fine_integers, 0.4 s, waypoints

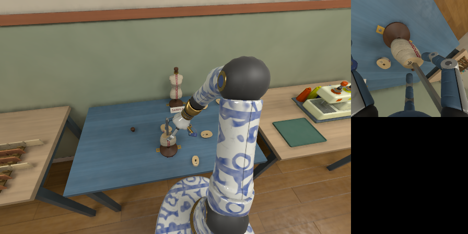R 460 93 157, 1 49 -87, -4 87 49, 108, tips 0 -111 127, 33 19 147, -32 18 147. Base. Camera 18 139 802, 65 -10 -76, -15 -99 0
46030,9318,15722,-625,30203,7887,10833,0,-11135,12659,3294,1877,14701,-3232,1847,14689,0,0,0

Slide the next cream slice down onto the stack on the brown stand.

45798,6520,17322,1904,30000,7021,10812,0,-11120,12672,3269,1875,14694,-3212,1919,14634,-51,-39,-1
